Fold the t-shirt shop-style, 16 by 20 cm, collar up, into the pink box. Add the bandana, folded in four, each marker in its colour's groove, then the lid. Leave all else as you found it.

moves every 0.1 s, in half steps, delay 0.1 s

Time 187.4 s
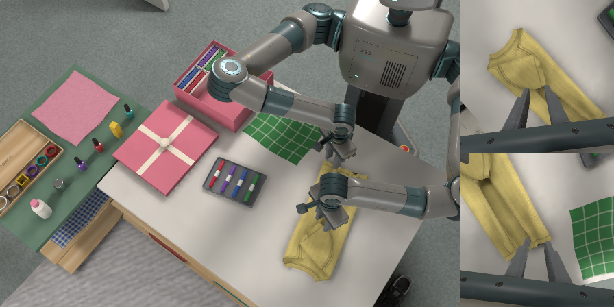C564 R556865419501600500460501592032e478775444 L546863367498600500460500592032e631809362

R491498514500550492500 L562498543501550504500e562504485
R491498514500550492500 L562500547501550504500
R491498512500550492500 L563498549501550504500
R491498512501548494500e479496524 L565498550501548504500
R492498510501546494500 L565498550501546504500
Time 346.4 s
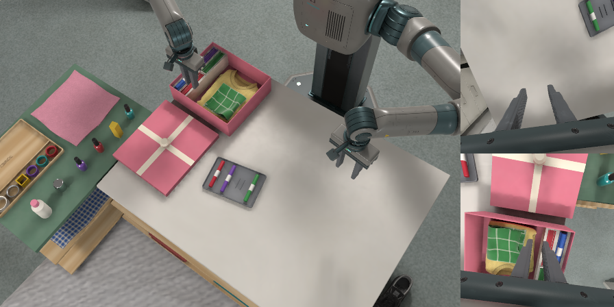C564 R442853491500600501421500561021e415784570 L562835397500600500429500571046e645778411

R533500407500494500500e519492397
R533500401498492499500e523494395
R534500397498492499500
R533502396497492500500
R532502393497494500500
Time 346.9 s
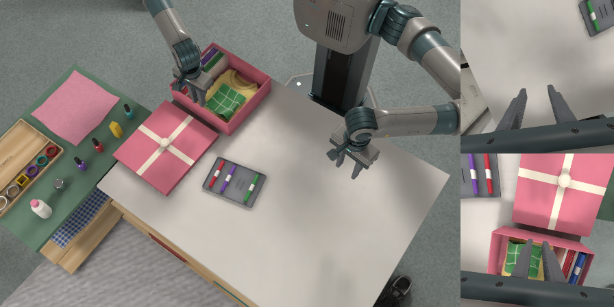C564 R448854471500600501418500557021e420782548 L562836397500600500429500571046e645778411

R532502393499494502500
R532502393499492502500
R533502396499492502500
R533504401497492500500e552506404
R532504406497492500500
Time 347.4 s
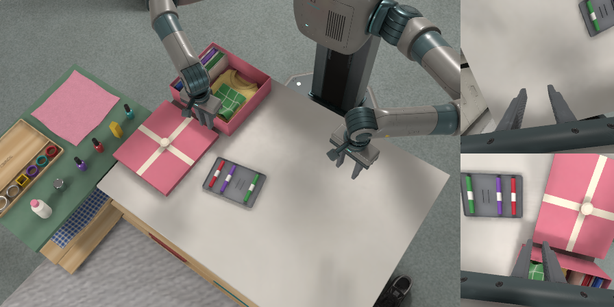C564 R455854448500600501415499552021e429784527 L562836397500600500429500571046e645778411

R531504413497492500500
R530506417
R532514421499494502500
R533526423499494502500
R535542427
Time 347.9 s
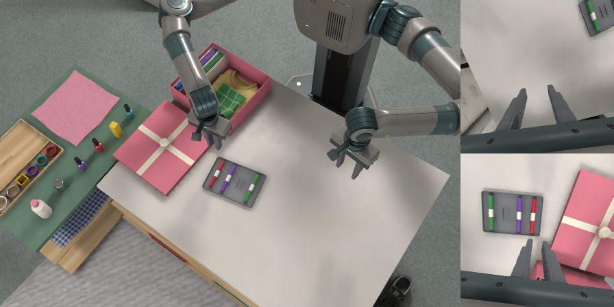C564 R462856430500600501412500548021e441786510 L562836397500600500429500571046e645778411

R534554431497496500500
R529564443497496500500
R522568453497496500500
R516566469499496502500
R511562481499496502500
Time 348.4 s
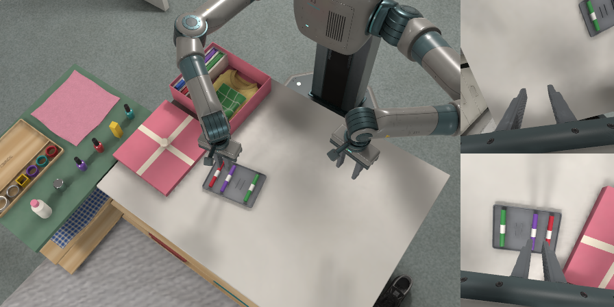C564 R468869417500600501411500545021e450795499 L562836397500600500429500571046e645778411

R504558493
R501554498
R500550500
R500542503
R500528503
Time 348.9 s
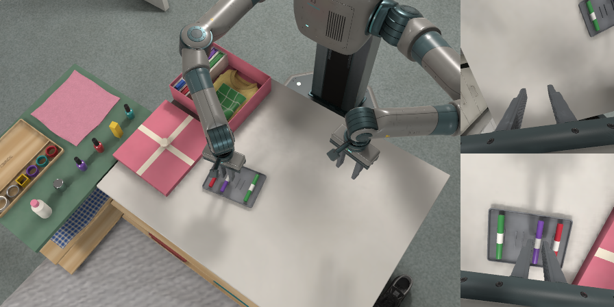C564 R470881415500600501410499544021e451802497 L562836397500600500429500571046e645778411

hold
hold
R500500503
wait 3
R499498504
hold
R498498506
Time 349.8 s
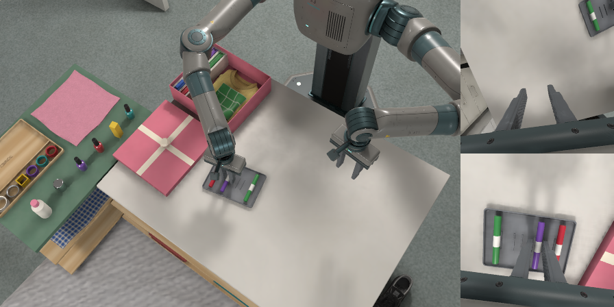C564 R470884415500600500410499544021e451803497 L562836397500600500429500571046e645778411

hold
hold
hold
R500498503498500499488
hold
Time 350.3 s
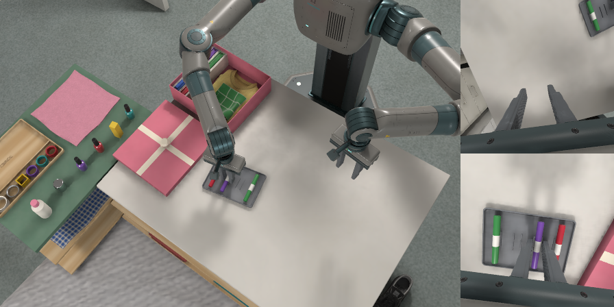C564 R469884415500600500410500544021e451803498 L562836397500600500429500571046e645778411

hold
R500498503500500500500
hold
hold
hold
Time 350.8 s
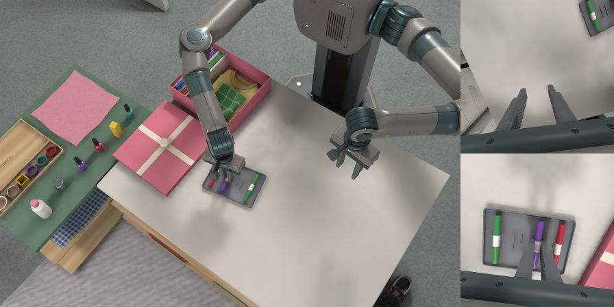C564 R469884415500600500410500544013e451803498 L562836397500600500429500571046e645778411

hold
R500484503
R500468503
R500450503
R500442503
R499436507500502500500e504462501
R495434514
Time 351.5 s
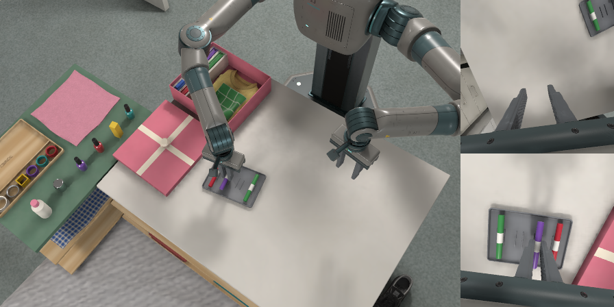C564 R469876415500600500410500544013e451798499 L562836397500600500429500571046e645778411

R489428528500504500500
R483424544500506500500
R476422561500506500500
R472426574501506498500
R470440580501506498500
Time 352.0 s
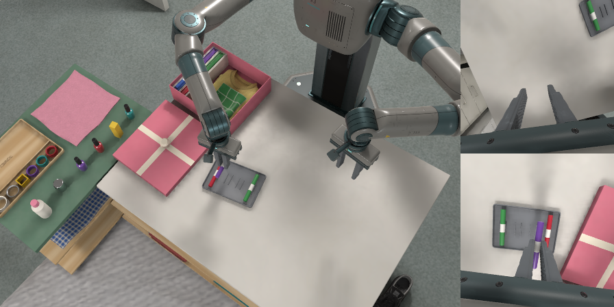C564 R466861422499600499412500547013e444788507 L562836397500600500429500571046e645778411

R472454584501506498500
R476472588501506498500
R481482592501506498500
R486490602501506498500e450486578
R489492610501506498500
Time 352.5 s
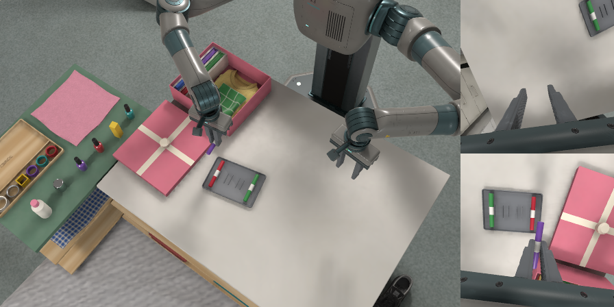C564 R461854440500600499414500551013e432783523 L562836397500600500429500571046e645778411

R494492619501506498500
R499494626503506500500
R502496632503506500500
R502494635503506500500e460492606
R504494639501506498500e465494610
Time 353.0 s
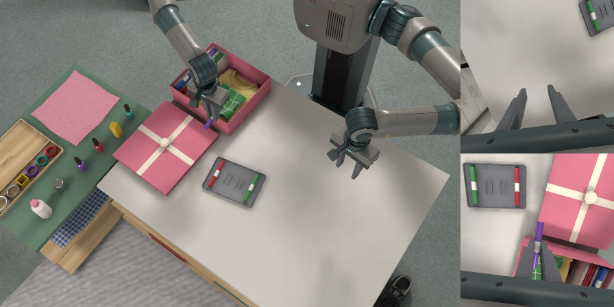C564 R460853464500600499416500555013e422781544 L562836397500600500429500571046e645778411

R505496640501506498500e468498613
R506496638501506498500e472504611
R503498636503506500500e476506612
R503498630503506500500e482510609
R500498625503506500500e487512606
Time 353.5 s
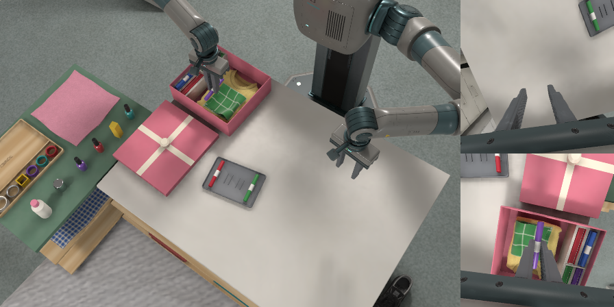C564 R460852492500600499419500558013e416781568 L562836397500600500429500571046e645778411

R498496618501506498500e492516607
R495496610501506498500e496518602
R491498601501506498500e499520598
R489498591503506500500
R487500582
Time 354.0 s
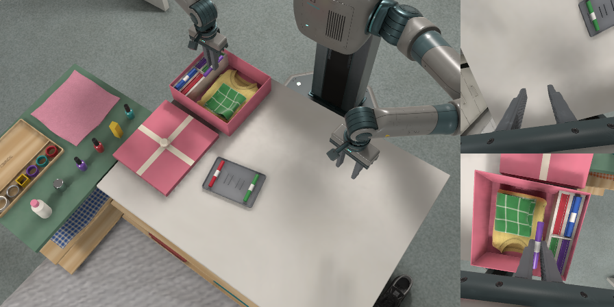C564 R459852515500600499421501562013e415784590 L562835397500600500429500571046e645778411

R483500571503504500500
R481504561
R480512554500502500500
R479526545
R480538538
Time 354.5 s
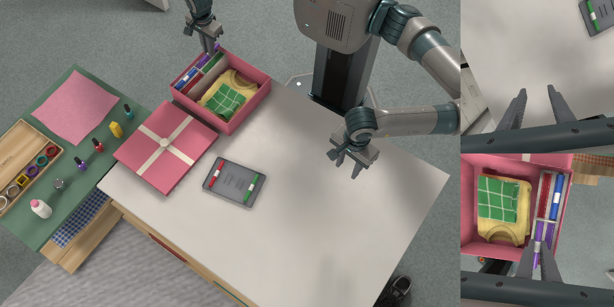C564 R455853529500600500423500564013e416790606 L562836397500600500429500571046e645778411

R482544532
R486542525
R490530518
hold
hold
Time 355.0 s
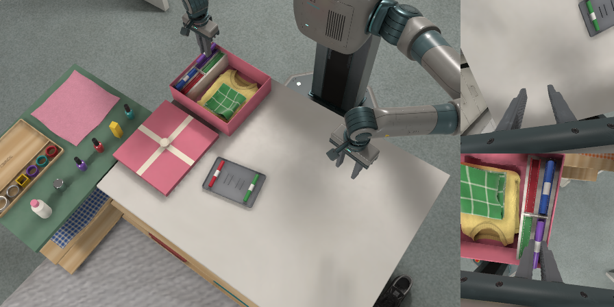C564 R451861534500600500423500564013e417796612 L562836397500600500429500571046e645778411

hold
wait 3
R504498498
hold
hold
hold
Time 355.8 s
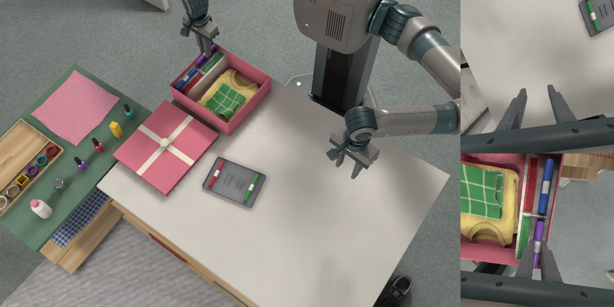C564 R451862534500600500423500564013e417796612 L562836397500600500429500571046e645778411

hold
R502502501
R502504501
R502508501
R502510501
R502512501
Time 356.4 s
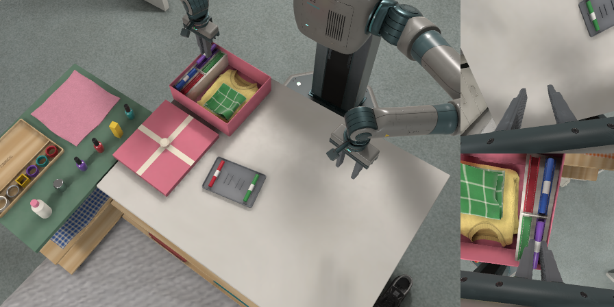C564 R451863534500600500423500564013e417796612 L562836397500600500429500571046e645778411

R502514501
R502514501
R502514501
R502510501
R502508501
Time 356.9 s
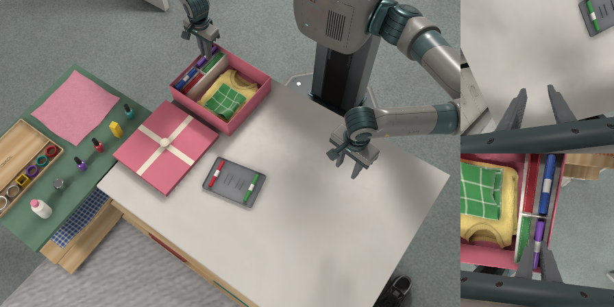C564 R451866534500600500423500564013e416798612 L562836397500600500429500571046e645778411

hold
R502502501
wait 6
R502500501
R502502501
hold
R502502501500500500510
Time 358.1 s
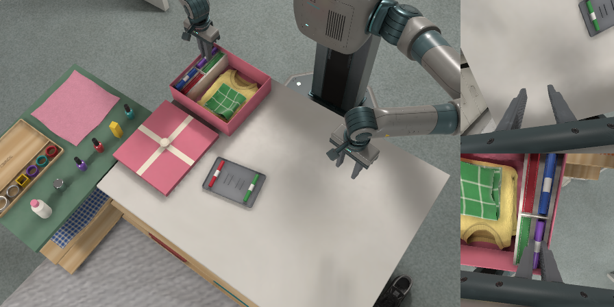C564 R451867534500600500423500564013e416798612 L562835397500600500429500571046e645778411

R502502501500500500505
R503502500
hold
hold
hold
R503500500e500492497
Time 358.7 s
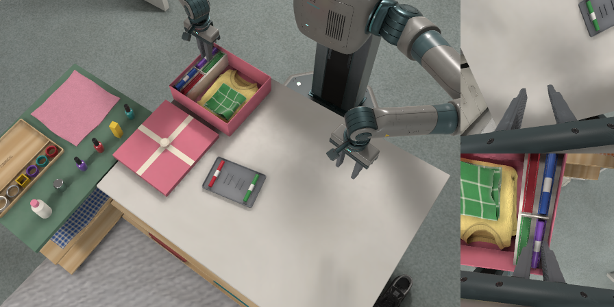C564 R451867534500600500423500564018e416798611 L562836397500600500429500571046e645778411

R503492500
R503480500
R503466500
R503456500
R503464500
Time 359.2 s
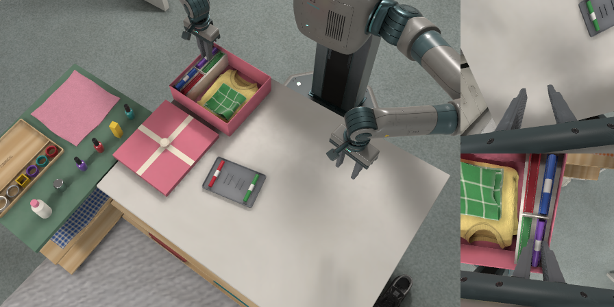C564 R452864534500600500423500564018e416796611 L562836397500600500429500571046e645778411

hold
hold
hold
hold
R508486491
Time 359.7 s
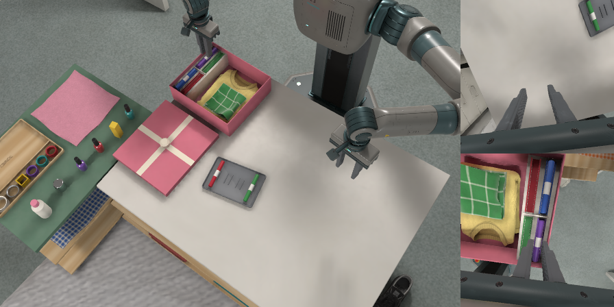C564 R452860534500600500423500564018e417795611 L562835397500600500429500571046e645778411

R516474482500500500503
R519462472
R522460466
R521470457
R524482452500498500500
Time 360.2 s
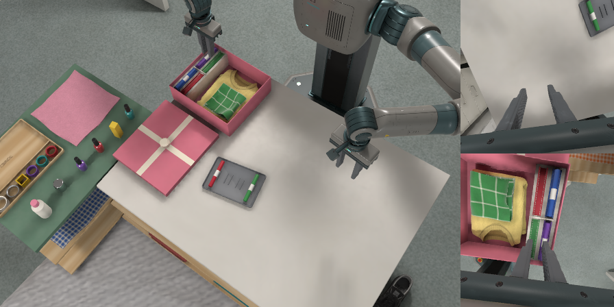C564 R455854528500600500423500564021e415790603 L562836397500600500429500571046e645778411

R520492443e494468425
R517496435500496500500
R510498424500494500500
R506498415
R499500404497494500500
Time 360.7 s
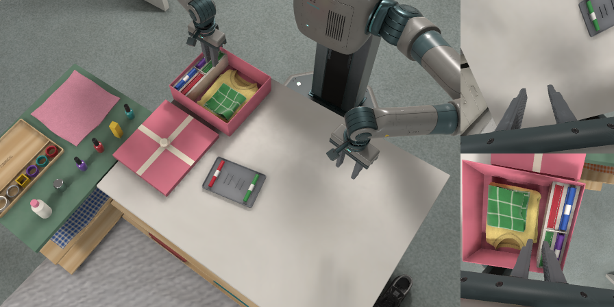C564 R458853514500600501421500561021e414784586 L562836397500600500429500571046e645778411

R494500397497494500500
R488500389497492500500e507490397
R485500383e511490396
R480500377499494502500e515492391
R479502372499494502500e520498390
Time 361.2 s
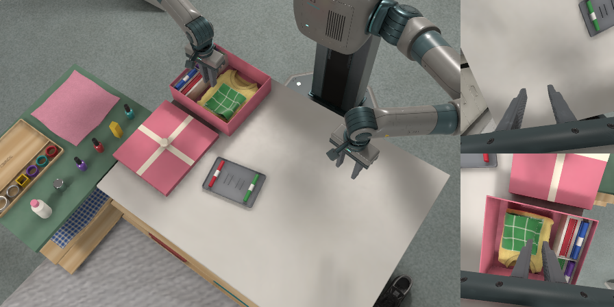C564 R456853490500600501418500558021e416782565 L562836397500600500429500571046e645778411

R477502368499492502500e522502389
R477502368497492500500e527506390
R478502370497492500500e531508392
R480502374497492500500
R485502378499494502500
